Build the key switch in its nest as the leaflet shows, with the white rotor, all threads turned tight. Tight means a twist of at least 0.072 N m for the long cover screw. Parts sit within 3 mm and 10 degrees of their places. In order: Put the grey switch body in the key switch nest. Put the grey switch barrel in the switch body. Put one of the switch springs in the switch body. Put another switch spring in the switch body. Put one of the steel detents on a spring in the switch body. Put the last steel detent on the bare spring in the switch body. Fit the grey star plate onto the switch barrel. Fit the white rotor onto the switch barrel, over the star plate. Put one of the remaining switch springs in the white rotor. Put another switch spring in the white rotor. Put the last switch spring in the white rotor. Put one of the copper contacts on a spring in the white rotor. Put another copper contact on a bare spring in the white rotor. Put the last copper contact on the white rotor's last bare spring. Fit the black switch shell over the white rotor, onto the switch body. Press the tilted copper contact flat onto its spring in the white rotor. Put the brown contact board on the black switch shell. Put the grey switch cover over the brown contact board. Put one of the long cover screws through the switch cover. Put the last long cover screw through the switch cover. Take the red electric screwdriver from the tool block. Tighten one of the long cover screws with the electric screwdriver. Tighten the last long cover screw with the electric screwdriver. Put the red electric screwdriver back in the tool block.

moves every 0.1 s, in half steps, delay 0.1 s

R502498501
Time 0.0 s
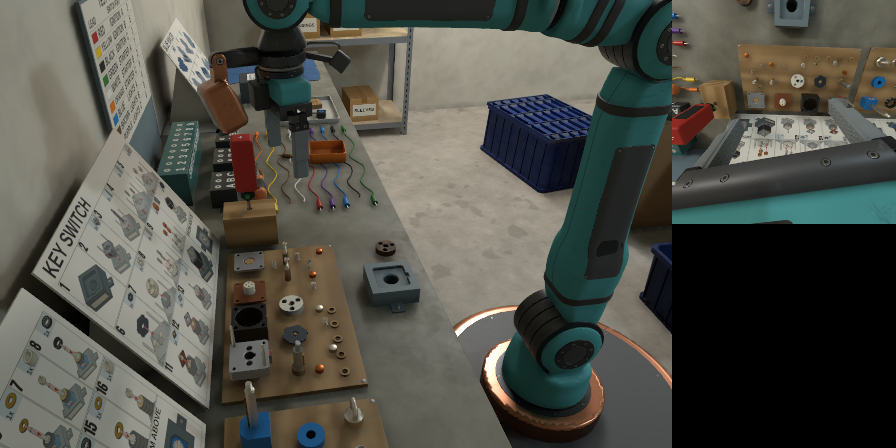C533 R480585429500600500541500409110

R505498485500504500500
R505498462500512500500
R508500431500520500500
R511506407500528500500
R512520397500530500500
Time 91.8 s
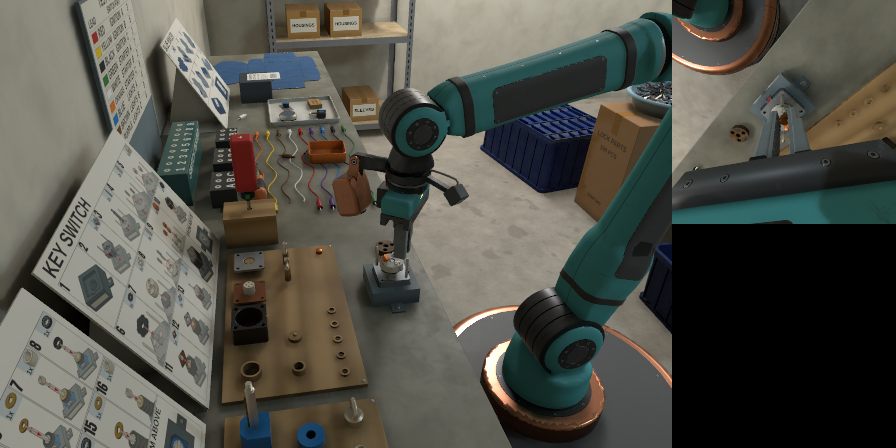C533 R526629428499600500458500409012

R499520502
R499518502
R500516500
hold
hold
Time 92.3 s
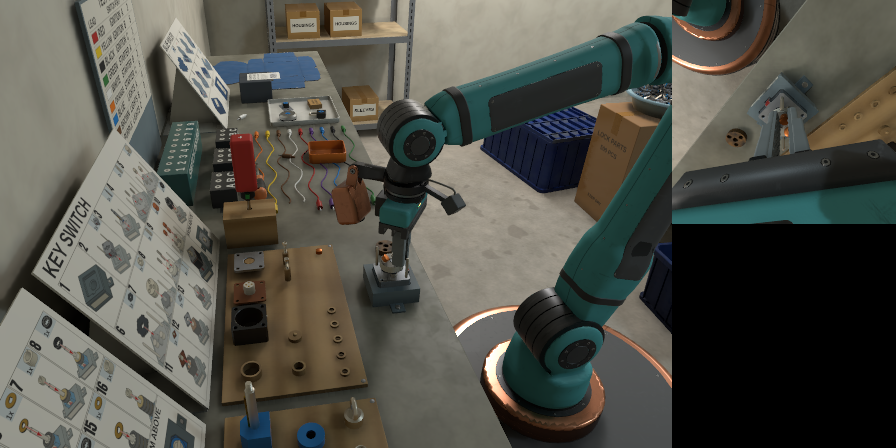C533 R525634429499600500458500409012

R502500501
hold
hold
R502498501500500500510
R502498501500500500506
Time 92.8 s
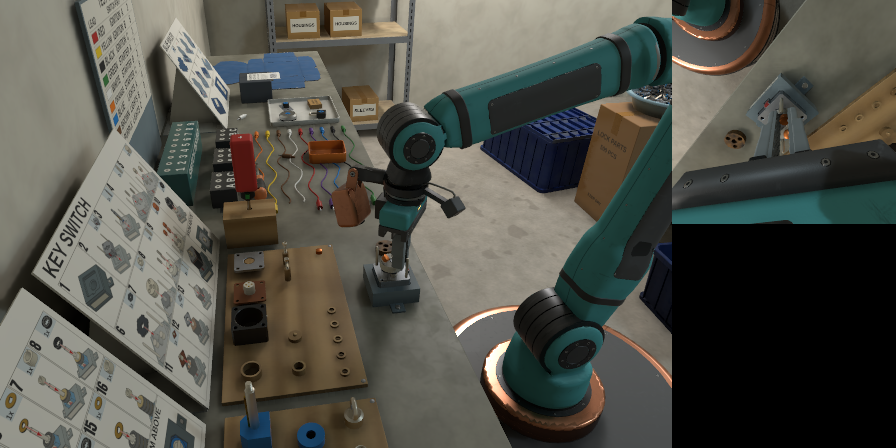C533 R525634429499600500458500409013

hold
hold
R501486502
R498466506500498500500
R485452514500488500500
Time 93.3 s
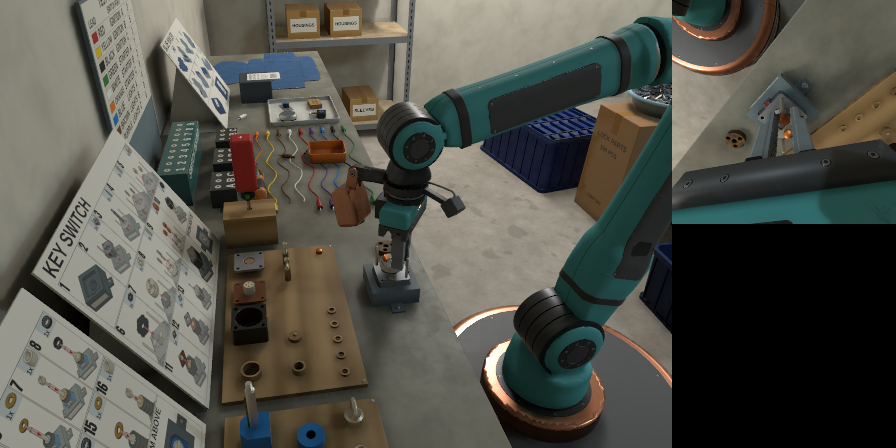C533 R525633429499600500459500409018

R469456528500474500500
R452470540500462500500
R442484547500454500500
R439490550500452500500
R438494552500452500500
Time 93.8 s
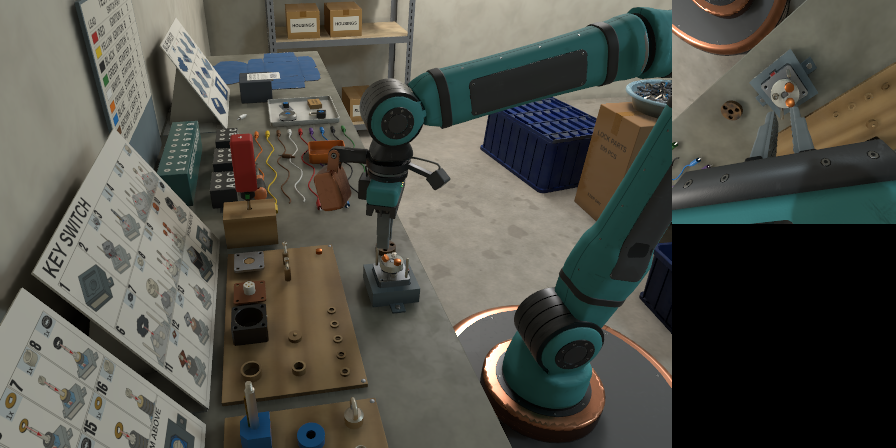C533 R516627436500600500482500402018

R438496552502452501500
R440496553502452501500
R439498550502452501500
R439502550500452500500
R439508550500452500500
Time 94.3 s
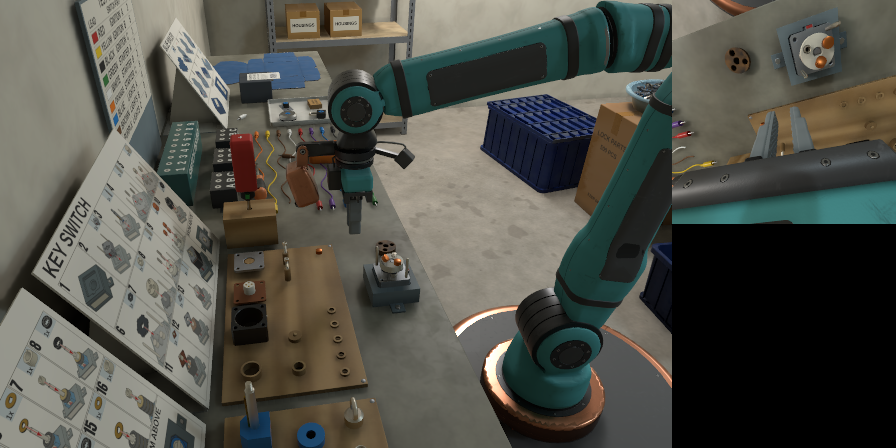C533 R503626446500600500516500401018

R441516551500452500500
R443530550502454501500
R446550546502456501500
R455568537502464501500
R469576526500476500500
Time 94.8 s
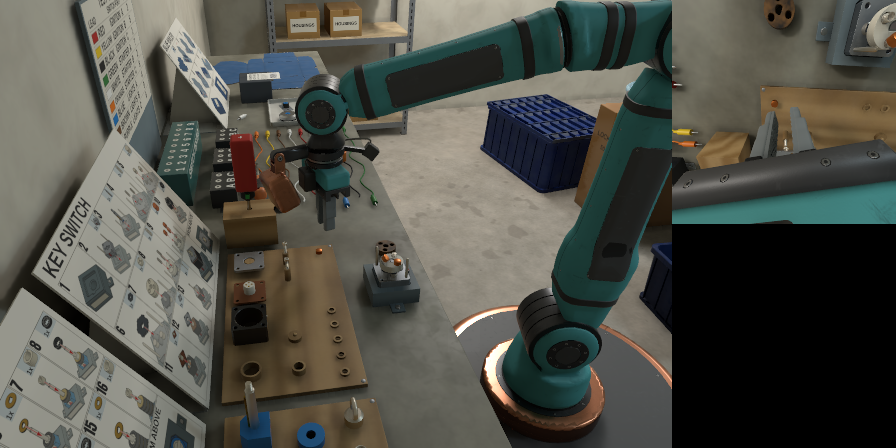C533 R491634456500600500547500412018

R485562514
R496538505499494502500
hold
hold
hold
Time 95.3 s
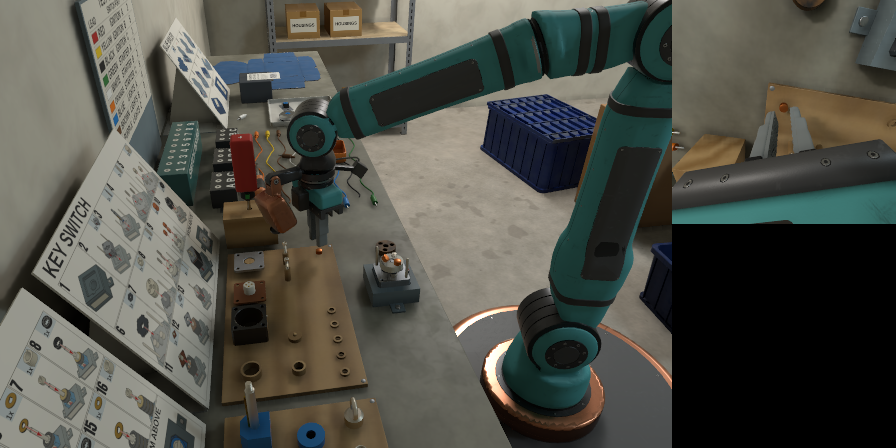C533 R489643458500600500552500415018

hold
R506512502
R509528505
R509536505
R505532504
R504520501
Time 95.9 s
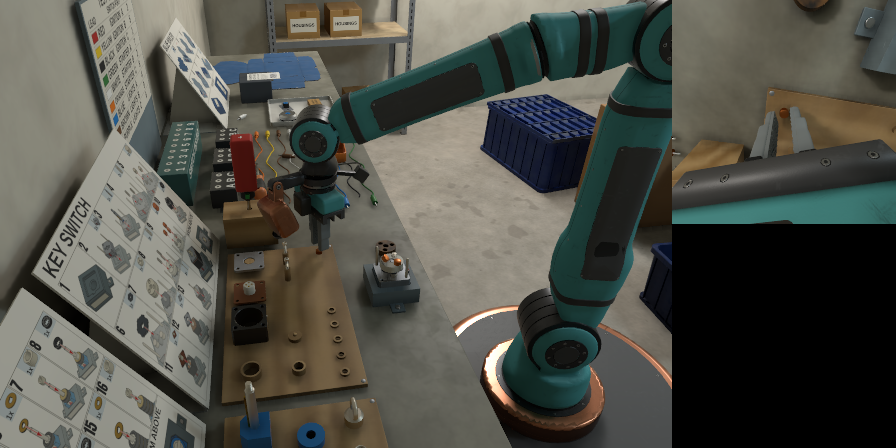C533 R490647459500600500552500415018

hold
R502500501502500501500
hold
hold
hold
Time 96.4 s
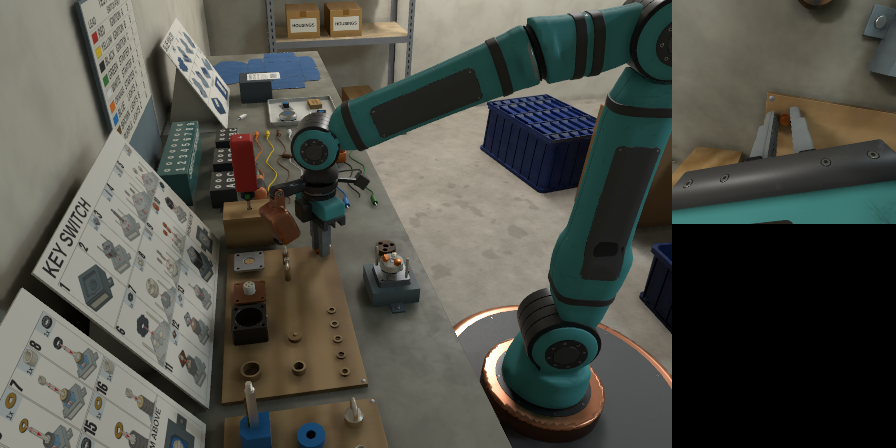C533 R490649459500600501552501415018

R501498498500500500482
hold
hold
hold
R502486501
R502464501
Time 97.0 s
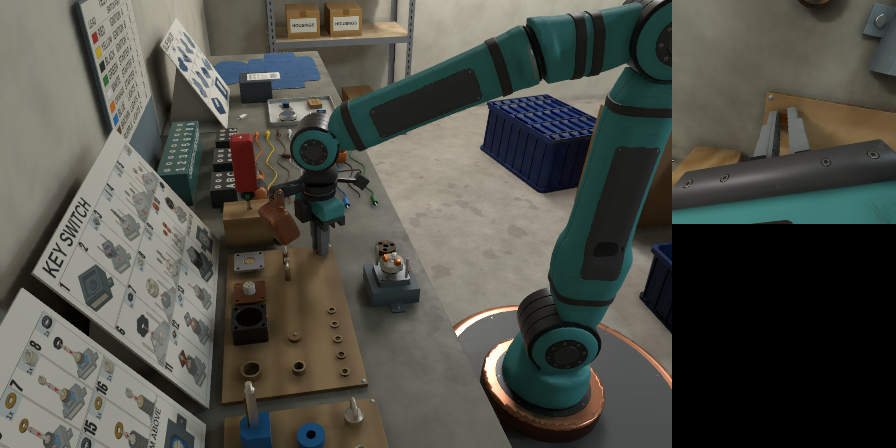C533 R490649459500600501552501415012

R507434496
R518408489500496500500
R539402474500490500500
R565414457500480500500
R589440441500474500500
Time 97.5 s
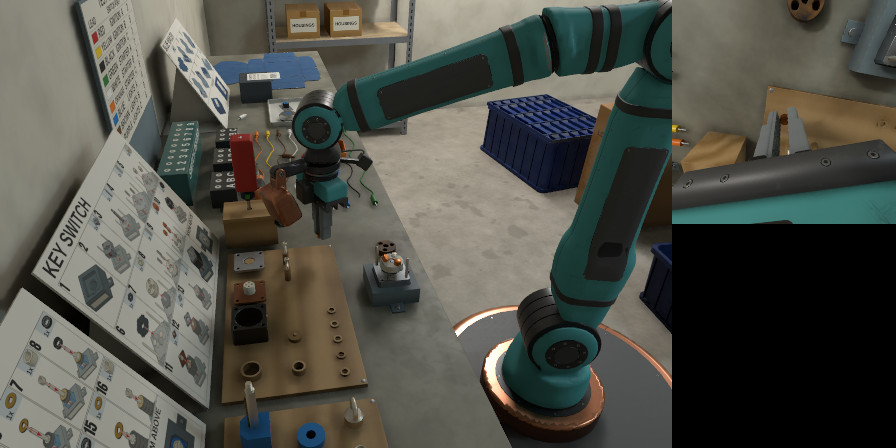C533 R492637457500600501554501416012

R604464431500468500500
R610484427501466498500
R612494425499466498500
R602498431499470498500
R588500443498474499500
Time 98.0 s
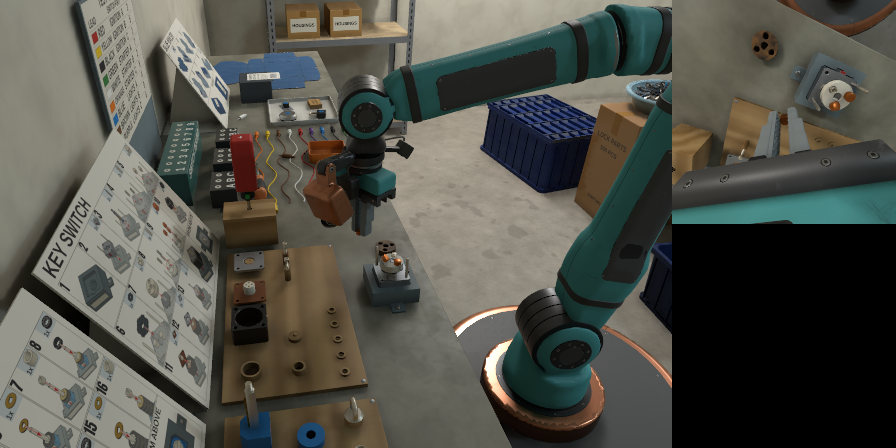C533 R514629442500600501572501431012

R562500460498482499500
R536500477
hold
hold
hold
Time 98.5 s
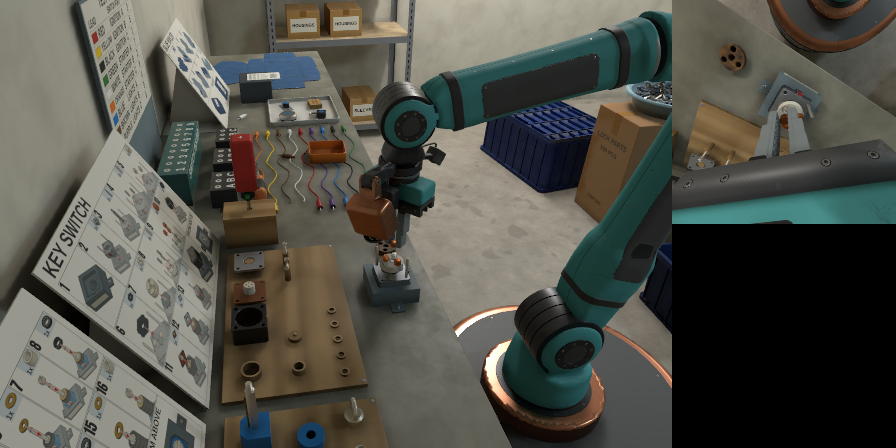C533 R524629436500600501579500438012

hold
R503508503500498500500
R505518504
R505524504
R503522503
R501518502
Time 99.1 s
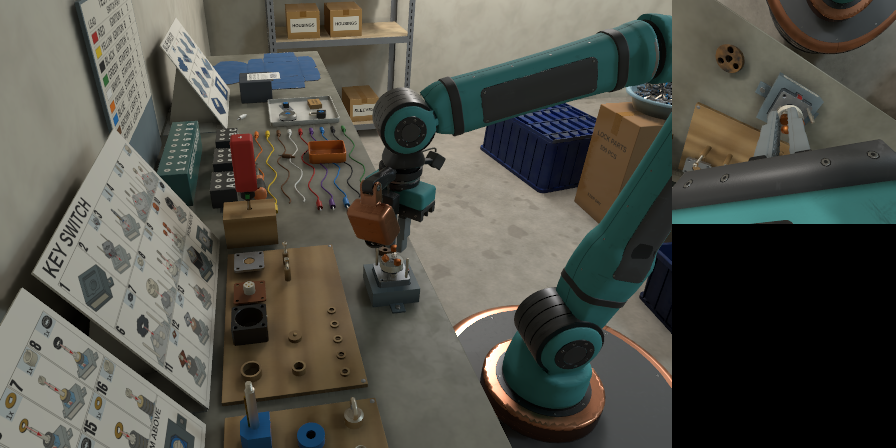C533 R524632436500600501579500439012

R501516502
hold
hold
R502500501
hold
